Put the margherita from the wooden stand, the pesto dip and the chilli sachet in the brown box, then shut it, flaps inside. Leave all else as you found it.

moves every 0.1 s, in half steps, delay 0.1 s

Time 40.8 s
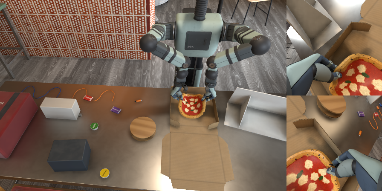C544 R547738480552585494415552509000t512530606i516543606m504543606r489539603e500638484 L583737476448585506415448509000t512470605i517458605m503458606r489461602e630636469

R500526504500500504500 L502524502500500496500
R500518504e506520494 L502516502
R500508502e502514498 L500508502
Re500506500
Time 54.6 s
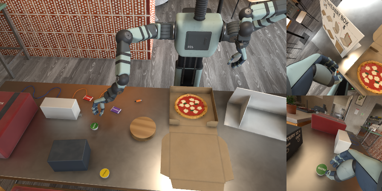C544 R424728446480587454409502542020t513523605i517556605m503556605r489556602e467642505 L614676486443582504419443509020t513477604i518444605m503444605r489444602e676609512

R488498503
hold
hold
hold
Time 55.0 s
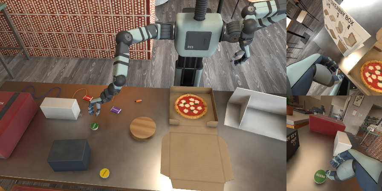C544 R419728446478586454410501544020t513523605i517556605m503556605r489556602e467643504 L617675488443582505419442508020t513477604i518444605m503444605r489444602e679610515

hold
R504498502 L502498504e497504490
hold
hold
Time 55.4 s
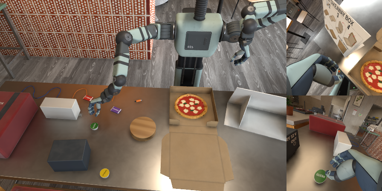C544 R420728446478586454410501544020t513523605i517556605m503556605r489556602e467643504 L617675488443582505418443508020t513477604i518444605m503444605r489444602e678610514

L502500502500500500500
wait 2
Rt500496500i500505501m500502500r500499499
Rt499486502i501516502m500510502r501490494
Rt500477501i502523501m501522502r502481480
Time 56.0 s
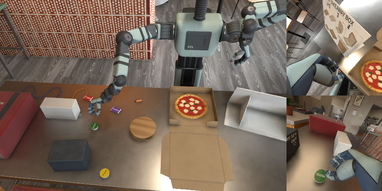C544 R420728446478586454410501544029t513519605i518562607m503559606r489553601e467643504 L617675488443582506418443508020t513477604i518444605m503444605r489444602e679610514

Rt500474499i502527498m502526501r502479464
Rt501481498m502520500r502489464
Rt500487497i501511497m501515498r501496476
Rt500493498r499501489
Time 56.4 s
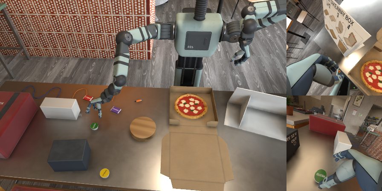C544 R420728446478586454410501544078t513494605i520587605m505583607r492534564e467643504 L617675488443582506418443508020t513477604i518444605m503444605r489444602e679610514

Rr500500495
R502500502t500504500i500498500m500500499r500500497
R500512498t500509501i500495500m500495499
R498526494i500493500m500492500r500500499
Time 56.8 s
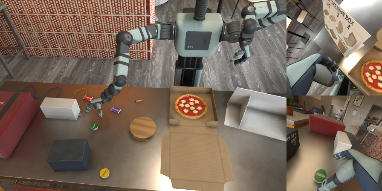C544 R420728446478586454410501544081t513493604i520585606m505589605r492534556e467643504 L617675488443582506418443508020t513477604i518444605m503444605r489444602e679610514

R493548488t500507500i500495499m500495500
R491564484t500505501i500503499m500498501r500500499
R491566484t500501500i500505499m500499500
R495556488t500501500i500500499m500495500
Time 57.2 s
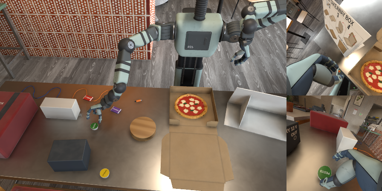C544 R418741443478586454410501544069t513501605i520582606m505583606r492534555e471654498 L617675488443582506418443508020t513477604i518444605m503444605r489444602e679610514

R496542492m500496500
R498530496i500496500m500496500 L502498504
R500518498t500504501
R502510500t500499500
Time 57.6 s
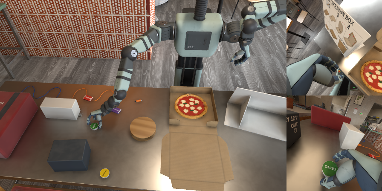C544 R417748441478586454410501544064t513502604i519579605m505578605r492534555e473661496 L617674488443582506418443508020t513477604i518444605m503444605r489444602e679610514

hold
R500500502
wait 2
Rt500502500m500498500
R500498502t500505500i500496500m500495500
Rt500508500i500492500m500491500
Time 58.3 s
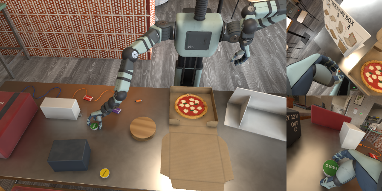C544 R417749441478586454410500544063t513502605i519578606m505577605r492534555e474663496 L617674488443582506418443508020t513477604i518444605m503444605r489444602e679610514

Rt500511500i500490500m500489500
R502498502t500511500i500489500m500488500
Rt500510500i500490500m500495500
Rt500498500i500495500m500495500
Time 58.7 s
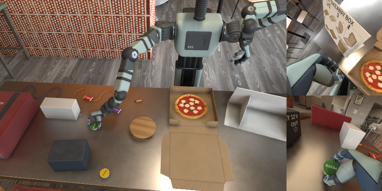C544 R417749441478586454410501544043t513512605i519568606m505567605r492534555e474662496 L617674488443582506418443508020t513477604i518444605m503444605r489444602e679610514

Rt500502500i500500499m500499500
Rt501507499i500498499m500497499r500500499
Rt501514498i500497499m500497499r500500497
Rt501512498i500496500
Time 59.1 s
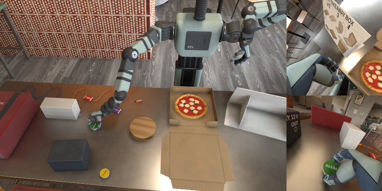C544 R417749441478586454410501544041t513511605i520566605m505564605r492534555e474662496 L617674488443582506418443508020t513477604i518444605m503444605r489444602e679610514

Rt500512499i500493500m500494499
Rt500507499i500495500m500495499r500500498
Rr500500498
Rr500500498
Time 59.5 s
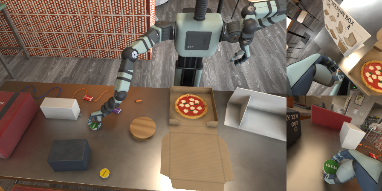C544 R417749441478586454410501544039t513513605i520565606m506564605r492534552e474662496 L617674488443582506418443508020t513477604i518444605m503444605r489444602e679610514

R500496502t501508499i499496499r500500498
hold
hold
R500498504r500501498
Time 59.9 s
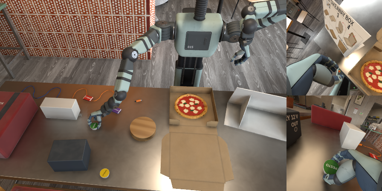C544 R417749441478586454410501544039t513513604i520565605m506564605r492534549e474662496 L617674488443582506418443508020t513477604i518444605m503444605r489444602e679610514

hold
R500492502
R502484502
R502466502t500509499r500501499
R502444502
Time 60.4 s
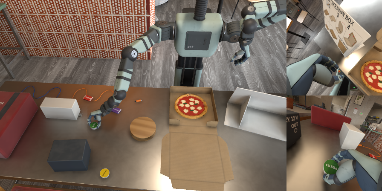C544 R417746441478586454410501544039t513513604i520565605m506564605r492535548e473660496 L617675488443582506418443508020t513477604i518444605m503444605r489444602e679610514

R508428504500498502500
R518422505500496502500
R536432506500492500500
R562452507500488500500
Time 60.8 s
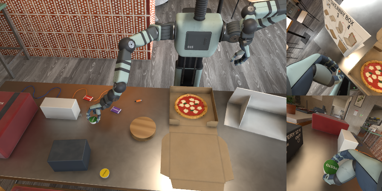C544 R419733441478586453409500542039t513513604i520565605m506564605r492536547e471650499 L617674488443582506418443508020t513477604i518444605m503444605r489444602e679610514

R585474508500482500500
R600490507500478500500t501510499i499495500
R609496508500478500500t501509499i500496500
R613498508500478500500e514484493
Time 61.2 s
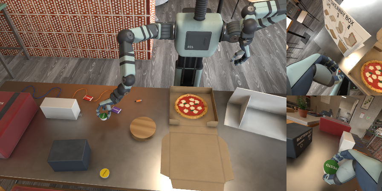C544 R437728442485586451404500530039t513513604i520565605m506564605r492536547e470640502 L617674488443582506418443508020t513477604i518444605m503444605r489444602e679610514

R613500508500476500500t501510499i500495499
R611500508500476500500t500509499
R611500508500476500500i499496499
R611500508500478498500i499496500
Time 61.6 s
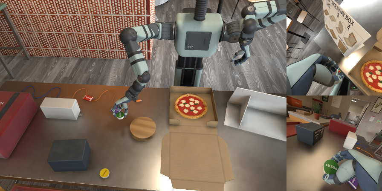C544 R460728444493586449401500513039t513513604i520565605m506564605r492536547e474637500 L617674488443582506418443508020t513477604i518444605m503444605r489444602e679611514

R611500508500478498500
R611500508500476500500
R611500508500476500500e572488460
R611500510500476500500e584486460
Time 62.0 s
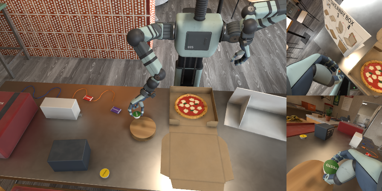C544 R487728445503586448400500494039t513513604i520565605m506564605r492536547e487634491 L617674488443582506418443508020t513477604i518444605m503444605r489444602e678611514

R611500508500476500500e598482463
R611500510500476500500e601486471
R609500508500478500500e605486478
R609500508500478500500e597492485
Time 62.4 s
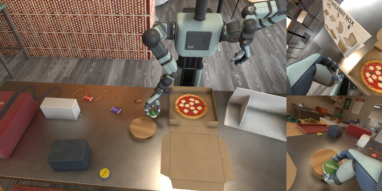C544 R507728446511586449402500479039t513513604i520565605m506564605r492536547e503632485 L617675488443582506418443508020t513477604i518444605m503444605r489444602e679610514

R611498508500476500500e592496491
R611500510500476498500e596494501
R609500508500476498500e590496505
R609500508500476500500
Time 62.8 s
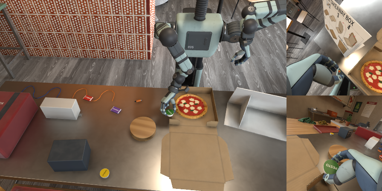C544 R530729447519586452407500463039t513513604i520565605m506564605r492536547e523630483 L617675488443582506418443508020t513477604i518444605m503444605r489444602e678611514

R609500508500478500500e558514503
R609500508500476500500e552516505
R607500508500476500500e555512509
R607498508500476500500e557510513
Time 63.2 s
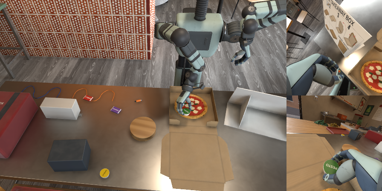C544 R556729448527586457416500447039t513513604i520565605m506564605r492536547e541632485 L617675488443582506418443508020t513477604i518444605m503444605r489444602e678610514

R605502509500478498500e542524506
R599510509500480498500e528538497
R580522504500482500500e515554489
R558538499500488500500e505572484
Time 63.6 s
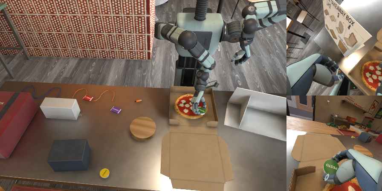C544 R575730449533586461423500436039t513513604i520565605m506564605r492536547e547636485 L618674488443582505419443508020t513477604i518444605m503444605r489444602e678610514

R532552496500494498500e503574486
R516560495e506566492
R506552498498498500500e510552497
R500542500e506542498
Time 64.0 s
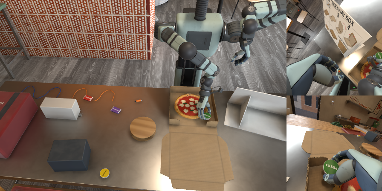C544 R582741448535586462426501433039t513513604i520565605m506564605r492536547e549650483 L617675488443582506418443508020t513477604i518444605m503444605r489444602e678610514

R498528502e500532496
R498518502
R498508502
hold
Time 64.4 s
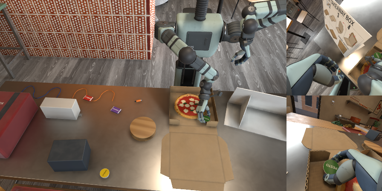C544 R582747448535586462426500432039t513513604i520565605m506564605r492536547e549657483 L617675488443582506419443508020t513477604i518444605m503444605r489444602e678611514

hold
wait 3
R496498502
hold
hold
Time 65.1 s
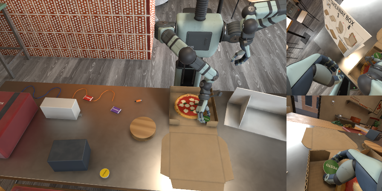C544 R582747448535586462426500432039t513513604i520565605m506564605r492536547e549657483 L617675488443582506419443508020t513477604i518444605m503444605r489444602e678611514

hold
Rt500504500i500498500m500498500
Rt499500500i500499500m500499500
Rt500499500i500501500m500501500
hold
Rt501500500i500502500m500502500
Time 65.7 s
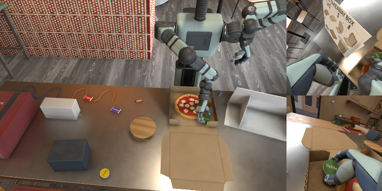C544 R582747448535586462426500432042t513511605i520566606m506565605r492536547e549657483 L617675488443582506419443508020t513477604i518444605m503444605r489444602e678611514

Rt500499500
Rt500495500i500505500m500505500
Rt500494500i500506500m500506500r500499504
Rt500496500r500498505
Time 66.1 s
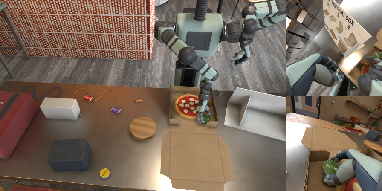C544 R582747448535586462426500432045t513510605i520568606m506567605r492536547e549657483 L617675488443582506419443508020t513477604i518444605m503444605r489444602e678611514

Ri500502500m500503500r500498506
Rr500499505
R498496502
R496488502
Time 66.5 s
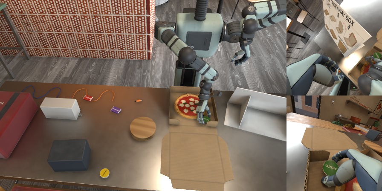C544 R582747448535586462426500432054t513506605i520573606m506572605r492533553e549657483 L617675488443582506419443508020t513477604i518444605m503444605r489444602e678611514

R496476504r500500501
R494460506
R492440508
R484428509500502500500e494430506
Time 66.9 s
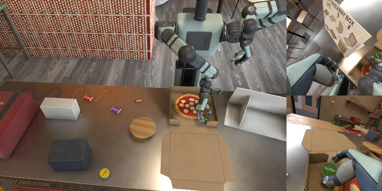C544 R581743448535586462426500432054t513506605i520573606m506572605r492533555e548654483 L617675488443582506419443508020t513477604i518444605m503444605r489444602e678611514

R473428511500504500500e493422510
R453438512502508500500e485422513
R429460514504512500500e477434511
R407476513504516500500e470446510
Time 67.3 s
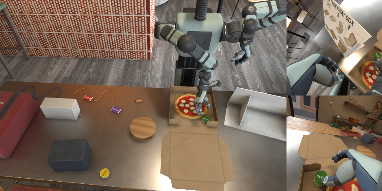C544 R576729450534586461424500435054t513506605i520573606m506572605r492533555e546639484 L617675488443582506419443508020t513477604i518444605m503444605r489444602e678610514

R391490514504520502500
R387498514504520502500e454474498
R385500514504520502500e456472502
R387498514504520502500
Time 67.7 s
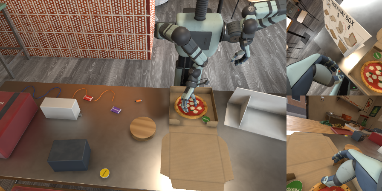C544 R555726453528587460417502445054t513506605i520573606m506572605r492533555e537630485 L617675488443582506419443508020t513477604i518444605m503444605r489444602e678610514

R387498514504522502500
R387500514504522502500
R387500514504520502500
R385500516504520502500
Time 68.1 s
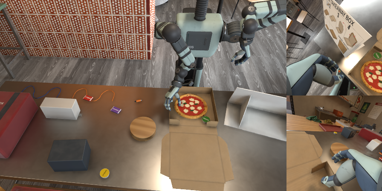C544 R531726455521589459409502458054t513506605i520573606m506572605r492533555e525626485 L617675488443582506419443508020t513477604i518444605m503444605r489444602e678611514

R383498516504520502500
R387498514504520502500e405494517
R385498516504522502500e399496525
R387500518504522502500
